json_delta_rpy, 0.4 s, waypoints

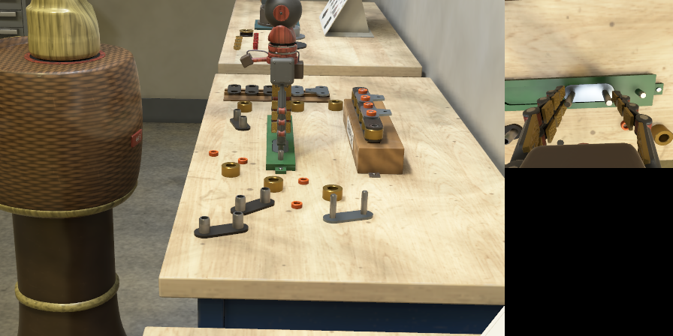R 531 61 50, 1 1 -100, 21 -98 -1, 82. Base. Camera 891 -1743 623, -22 92 -34, 97 23 1

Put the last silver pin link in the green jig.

{"arm": {"position": {"x": 1.4, "y": -2.3, "z": 27.8}, "rotation": {"roll": -0.3, "pitch": 0.3, "yaw": -0.7}, "grip": 0.67}, "base": {"forward": -0.1, "left": 0.2, "turn_left": 0.0}}
